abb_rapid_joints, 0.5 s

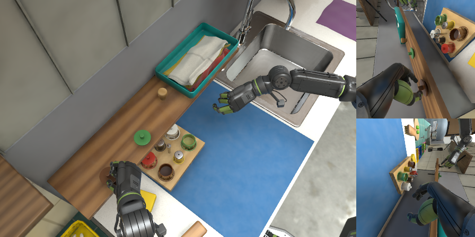R joints 84 57 -82 86 113 -39 -93, 632 -243 175, 75 3 -66, -4 100 0, 43, tips 15 18 125, 24 75 125, 6 76 125, -10 40 66, -21 39 60. L joints 99 42 -87 75 86 -40 -57, 709 215 280, 76 22 -61, -28 96 0, 13, tips 16 -27 124, 16 -67 125, 6 -43 73, -10 -40 65, -21 -39 59. Torso joints 476. Base. Camera 427 283 1038, 29 -38 -88, -79 -61 0
T_ROB_R: MoveAbsJ [84.3,56.9,-82.3,85.6,112.7,-38.6,-93.4], vmax, fine, tool0;
T_ROB_R: g_MoveTo 42.6;
T_ROB_R: Set_thumb [15.0,17.9,124.8];
T_ROB_R: Set_index [23.6,75.3,125.4];
T_ROB_R: Set_middle [6.2,75.7,125.3];
T_ROB_R: Set_ring [-9.8,40.5,65.7];
T_ROB_R: Set_little [-21.1,39.4,59.5];
T_ROB_L: MoveAbsJ [98.7,42.1,-86.7,74.7,86.3,-40.0,-56.5], vmax, fine, tool0;
T_ROB_L: g_MoveTo 12.8;
T_ROB_L: Set_thumb [15.7,-27.3,123.8];
T_ROB_L: Set_index [15.7,-66.7,125.0];
T_ROB_L: Set_middle [6.3,-43.4,72.7];
T_ROB_L: Set_ring [-9.8,-40.4,64.7];
T_ROB_L: Set_little [-21.5,-39.4,58.7];
Set_torso [476.4];
Set_base [0.0,0.0,0.0];

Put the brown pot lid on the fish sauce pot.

T_ROB_R: g_MoveTo 42.8;
T_ROB_R: Set_thumb [15.0,18.1,124.8];
T_ROB_R: Set_index [23.7,75.1,125.4];
T_ROB_R: Set_middle [6.3,76.1,125.4];
T_ROB_R: Set_ring [-9.8,40.4,65.1];
T_ROB_R: Set_little [-20.8,39.4,59.7];
T_ROB_L: MoveAbsJ [97.2,40.4,-85.9,70.7,88.1,-39.4,-60.3], vmax, fine, tool0;
T_ROB_L: g_MoveTo 16.1;
T_ROB_L: Set_thumb [14.5,-25.2,124.0];
T_ROB_L: Set_index [14.3,-69.3,125.3];
T_ROB_L: Set_middle [6.3,-43.2,74.6];
T_ROB_L: Set_ring [-9.9,-39.6,66.2];
T_ROB_L: Set_little [-21.3,-39.7,59.8];
Set_base [0.1,-0.2,0.0];
